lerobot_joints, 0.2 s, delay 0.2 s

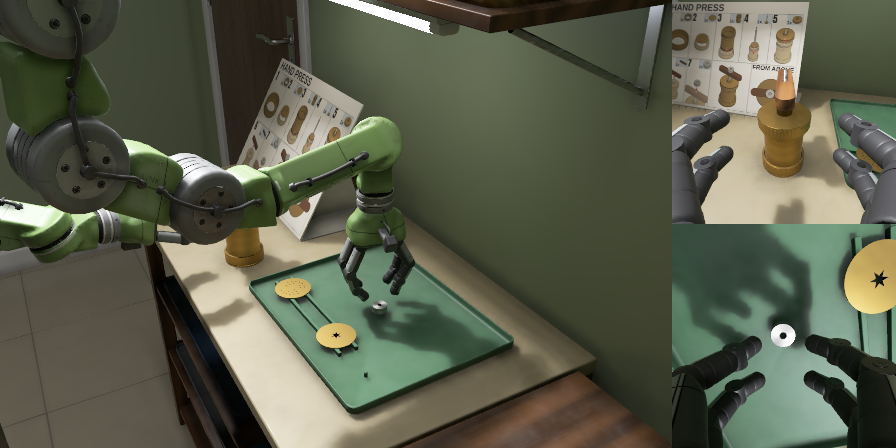R joints 9 -5 48 50 142 115 -13, 509 -269 48, 0 0 -100, -83 56 0, 37, tips 18 -27 146, 18 26 146, -18 26 146, -18 -26 146. L joints -50 -35 -2 113 79 44 -3, 399 58 130, 96 -19 -20, -19 -98 0, 94, tips 18 55 147, 18 -55 147, -18 -56 147, -18 56 147. Torso joints 755. Base. Camera -255 -856 683, 66 58 -47, 65 -76 -3
{"right_j1.pos": 9.5, "right_j2.pos": -4.7, "right_j3.pos": 48.1, "right_j4.pos": 50.4, "right_j5.pos": 141.9, "right_j6.pos": 114.9, "right_j7.pos": -13.2, "right_grip.pos": 29, "right_thumb_x.pos": 18.3, "right_thumb_y.pos": -26.5, "right_thumb_z.pos": 146.5, "right_index_x.pos": 18.4, "right_index_y.pos": 26.4, "right_index_z.pos": 146.3, "right_middle_x.pos": -18.4, "right_middle_y.pos": 26.1, "right_middle_z.pos": 146.2, "right_ring_x.pos": -18.4, "right_ring_y.pos": -26.0, "right_ring_z.pos": 146.1, "left_j1.pos": -50.1, "left_j2.pos": -35.1, "left_j3.pos": -1.7, "left_j4.pos": 113.0, "left_j5.pos": 79.2, "left_j6.pos": 44.2, "left_j7.pos": -3.5, "left_grip.pos": 75, "left_thumb_x.pos": 18.1, "left_thumb_y.pos": 54.9, "left_thumb_z.pos": 146.7, "left_index_x.pos": 18.4, "left_index_y.pos": -55.5, "left_index_z.pos": 146.8, "left_middle_x.pos": -18.4, "left_middle_y.pos": -55.8, "left_middle_z.pos": 146.7, "left_ring_x.pos": -18.4, "left_ring_y.pos": 55.6, "left_ring_z.pos": 146.8, "t1.pos": 755.3, "forward.pos": 0.0, "left.pos": 0.0, "turn_left.pos": 0.0}

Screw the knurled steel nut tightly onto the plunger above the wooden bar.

{"right_j1.pos": 9.4, "right_j2.pos": -2.7, "right_j3.pos": 43.4, "right_j4.pos": 49.2, "right_j5.pos": 144.8, "right_j6.pos": 109.3, "right_j7.pos": -10.2, "right_grip.pos": 29, "right_thumb_x.pos": 18.3, "right_thumb_y.pos": -26.0, "right_thumb_z.pos": 146.4, "right_index_x.pos": 18.4, "right_index_y.pos": 26.5, "right_index_z.pos": 146.2, "right_middle_x.pos": -18.4, "right_middle_y.pos": 26.2, "right_middle_z.pos": 146.1, "right_ring_x.pos": -18.4, "right_ring_y.pos": -26.1, "right_ring_z.pos": 146.0, "left_j1.pos": -50.2, "left_j2.pos": -35.1, "left_j3.pos": -1.7, "left_j4.pos": 113.0, "left_j5.pos": 79.1, "left_j6.pos": 44.2, "left_j7.pos": -3.4, "left_grip.pos": 75, "left_thumb_x.pos": 18.1, "left_thumb_y.pos": 54.5, "left_thumb_z.pos": 146.6, "left_index_x.pos": 18.4, "left_index_y.pos": -56.0, "left_index_z.pos": 146.8, "left_middle_x.pos": -18.4, "left_middle_y.pos": -55.0, "left_middle_z.pos": 146.7, "left_ring_x.pos": -18.4, "left_ring_y.pos": 55.8, "left_ring_z.pos": 146.1, "t1.pos": 755.3, "forward.pos": 0.1, "left.pos": -0.1, "turn_left.pos": 0.0}
